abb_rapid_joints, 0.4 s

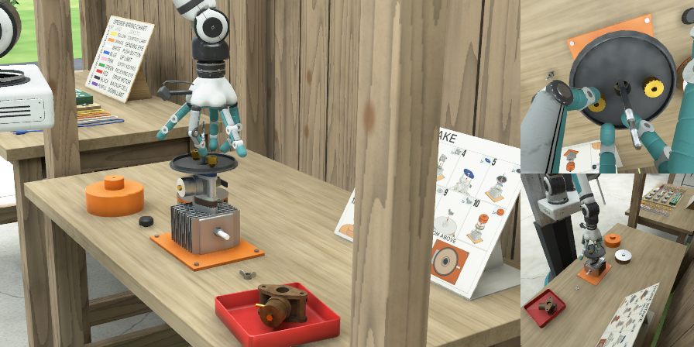R joints 9 23 123 0 34 -41, 485 -63 972, 0 0 -100, 84 54 0, 36, tips 0 -27 147, 113 -37 129, 15 20 147, -14 21 147, -111 -36 131. Torso joints 762. Base. Camera 31 -1671 1395, 32 91 -28, 94 -33 0
MoveAbsJ [8.6,22.9,123.5,0.0,33.7,-41.2], vmax, fine, tool0;
g_MoveTo 35.7;
Set_thumb [0.0,-26.7,146.8];
Set_index [112.5,-36.5,129.2];
Set_middle [15.2,20.4,146.7];
Set_ring [-14.5,20.9,146.8];
Set_little [-111.3,-36.4,130.5];
Set_torso [761.5];
Set_base [0.0,0.0,0.0];

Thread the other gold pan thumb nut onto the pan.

MoveAbsJ [7.9,25.2,122.0,0.3,32.9,-40.5], vmax, fine, tool0;
g_MoveTo 34.8;
Set_thumb [0.0,-24.6,146.1];
Set_index [112.2,-36.4,129.4];
Set_middle [14.8,19.7,147.2];
Set_ring [-15.2,21.2,146.6];
Set_little [-112.6,-36.6,129.1];
Set_base [0.1,0.1,-0.1];
